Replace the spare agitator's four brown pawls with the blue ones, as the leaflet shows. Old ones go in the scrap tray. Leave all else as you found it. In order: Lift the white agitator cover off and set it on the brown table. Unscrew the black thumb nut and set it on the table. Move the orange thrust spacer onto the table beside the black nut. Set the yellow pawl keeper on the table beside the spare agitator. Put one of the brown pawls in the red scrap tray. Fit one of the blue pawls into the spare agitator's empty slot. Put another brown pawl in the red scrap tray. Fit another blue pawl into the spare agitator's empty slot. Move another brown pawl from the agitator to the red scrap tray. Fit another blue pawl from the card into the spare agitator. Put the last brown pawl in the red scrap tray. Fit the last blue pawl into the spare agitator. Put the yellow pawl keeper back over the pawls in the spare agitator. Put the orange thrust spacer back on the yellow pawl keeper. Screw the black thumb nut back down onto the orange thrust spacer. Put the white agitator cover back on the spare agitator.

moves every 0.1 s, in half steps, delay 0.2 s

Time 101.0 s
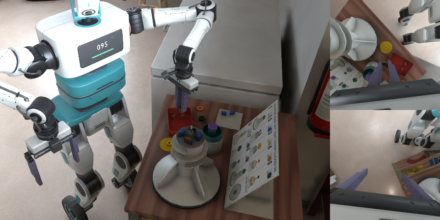C541 R418725431500600500572500570128e350631450 L522738527500600500441500581022e549660598

L489564560500536500500
L491566554500536500500
L491570549500534500500
L493572539500534500500
L496572528501532498500e499520502
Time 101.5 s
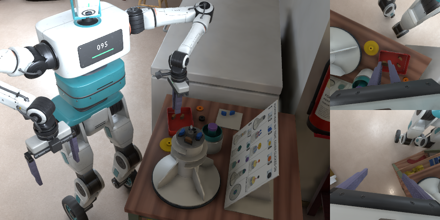C541 R418725431500600500572500570128e350631450 L519755543500600500472500596022e547668611

L496564517501524498500
L498554506500516500500
L499546502
L500538500500502500500
L500528500
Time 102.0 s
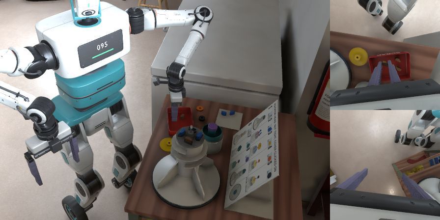C541 R418725431500600500572500570128e350631450 L518773548500600500495500600022e547674609

L500520500
L500514500
L501510498
L501508498
L500506500500500500511
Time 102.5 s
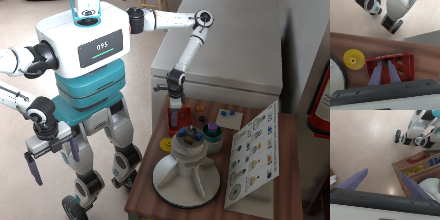C541 R418725431500600500572500570128e350631450 L518780548500600500496500600022e547677607

hold
hold
hold
hold
hold
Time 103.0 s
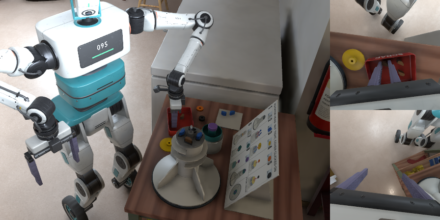C541 R418725431500600500572500570128e350631450 L518781548500600500496500600033e547677607

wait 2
L500486500
L500472500
L500456500
L505448503500500500496
L527450511500506500500
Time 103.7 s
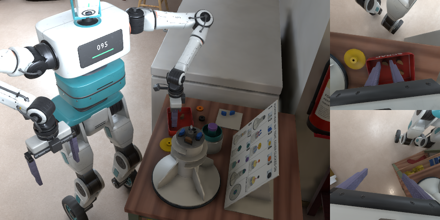C541 R418725431500600500572500570128e350631450 L518776548500600500496500600033e547675609

L551458517500512500500
L576474527500516500500
L593486533502518501500e481486554
L599492535502520501500e482490541
L599496535501520498500e484494535
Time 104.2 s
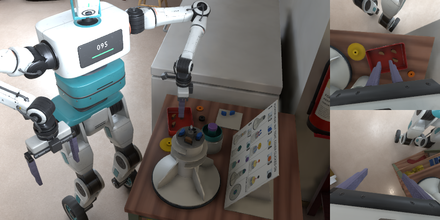C541 R418725431500600500572500570128e350631450 L528766552500600500504500600029e544670620

L601500536501520498500
L601502536501520498500
L599506535501520498500
L598508534500520500500
L593512533500520500500
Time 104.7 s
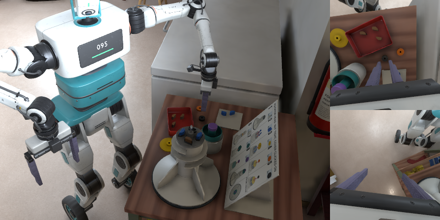C541 R418725431500600500572500570128e350630450 L559765563500600500524500597029e539669629

L582518528499518497500
L555522518499512497500
L528520509501508498500
L509512504
L503504502
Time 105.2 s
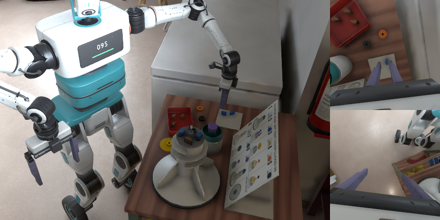C541 R418725431500600500572500570128e350630450 L579769570499600500538501593029e541670626

hold
hold
hold
L501506498
L502512497500498500500
L501516498
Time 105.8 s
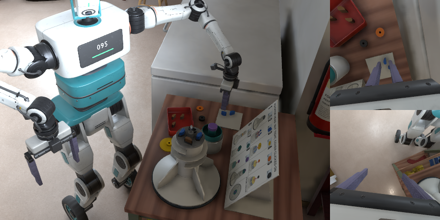C541 R418725431500600500572500570128e350630450 L580771570500600500539500592029e542671625

L501518498
L501518498e506496492
L500520500
L500520500
L497522501
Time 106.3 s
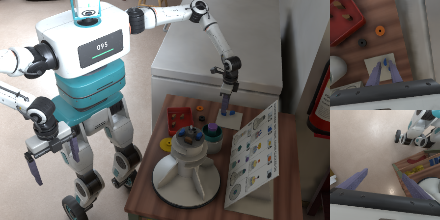C541 R418725431500600500572500570128e350631450 L581776570500600500538500593029e543671623

L500520500
L500514500
L500508500
hold
hold
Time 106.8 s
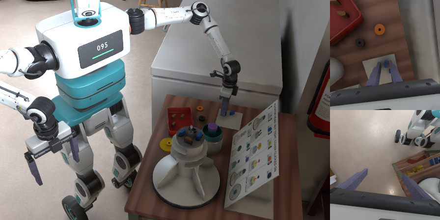C541 R418725431500600500572500570128e350631450 L581780570500600500538500593029e544672621

hold
L500500500500500500471
hold
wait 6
L500486500
L500472500
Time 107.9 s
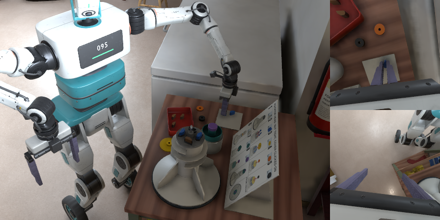C541 R418725431500600500572500570128e350631450 L581780570500600500538500593011e544672621

L498454499
L496440495
L491426482500502500500
L482416466
L474416452500504500500
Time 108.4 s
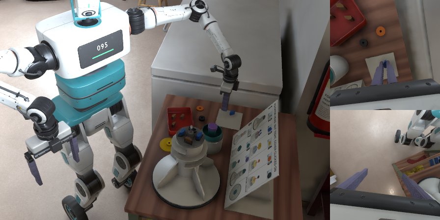C541 R418725431500600500572500570128e350631450 L580769569500600500538500592011e541669626

L468424440
L463432432
L461436428502504501500e517472456
L461440426e517472453
L460444423499502502500e516472448
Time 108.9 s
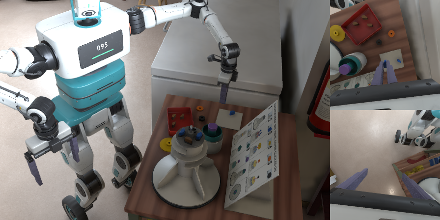C541 R418725431500600500572500570128e350631450 L572747554501600500540500591011e544664620

L458446422499504502500
L457448421
L456452418500502500500
L458452419499504502500
L458454419
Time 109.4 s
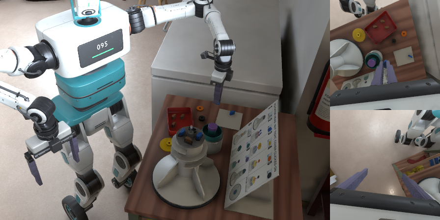C541 R418725431500600500572500570128e350630449 L560732532500600501543499590011e547656603

L456456418498502499500e496468423
L455456417498504499500e490464421
L455456417e487474422
L456458415500502500500e482480418
L456462415500504500500e476480417
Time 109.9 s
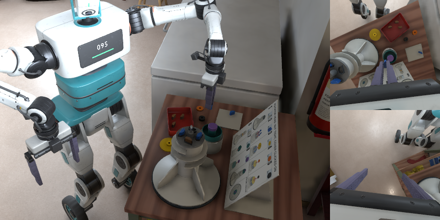C541 R418725431500600500572500570128e350631450 L549720511500600500546499589011e547650586

L456462415e471480418
L456466415497502501500
L458476419497504501500
L461488428
L477506456
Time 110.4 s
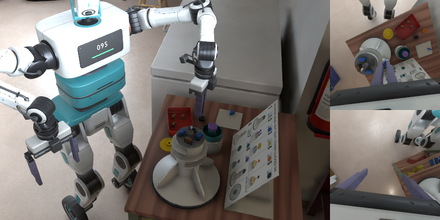C541 R418725431500600500572500570128e350631450 L535709485500600500549500587011e537644558

L492518483
L499516497
L500506500
hold
hold
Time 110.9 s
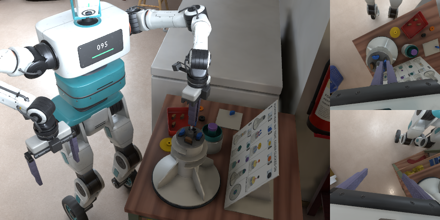C541 R418725431500600500572500570128e350631450 L531711477500600500549500587011e535646553

hold
L502510501
L503518499500502500500
L501522498
L500522500
L500520500
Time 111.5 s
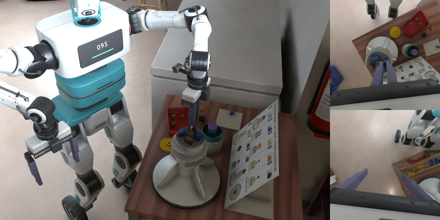C541 R418725431500600500572500570128e350631450 L531713477500600500550500587011e535647552

L500516500
L500512500
L500510500
hold
L500502500
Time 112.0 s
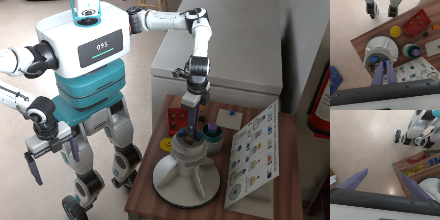C541 R418725431500600500572500570128e350631450 L531718477500600500550500587011e536649553

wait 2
L500502500500500500510
L500502500500500500505
hold
L499502497500500500500
L499494497
L499478497
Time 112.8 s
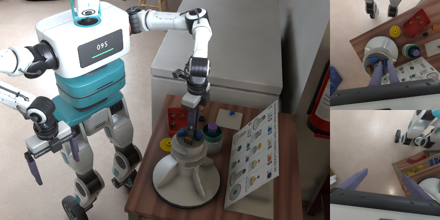C541 R418725431500600500572500570128e350631450 L531718478500600500550500587016e536649552

L499468497500496500520
L498468499500486500500
L500474500500476500500
L500480500500468500500
L498478492497464501500
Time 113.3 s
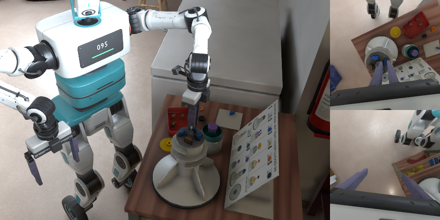C541 R418725431500600500572500570128e350631450 L531712478500600501543499590031e535646552

L497478491497462501500e491480499
L498478489496462499500
L499474487496462499500
L500474486496462499500
L501472481494460498500
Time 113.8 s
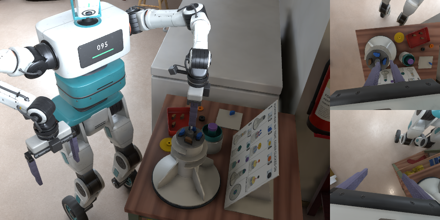C541 R418725431500600500572500570128e350631450 L531709478500600502511498599035e533643551

L501472477492460497500
L502472475491460499500
L498488489497462501500
L498490489498462499500
L497492486498462499500
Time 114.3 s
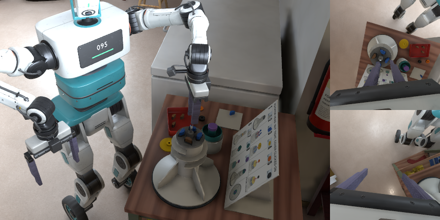C541 R418725431500600500572500570128e350631450 L530703474500600501474499597036e530640549

L496494485500464500500
L495496482500464500500
L494498484500462500500
L494500484500462500500
L497500483500464500500
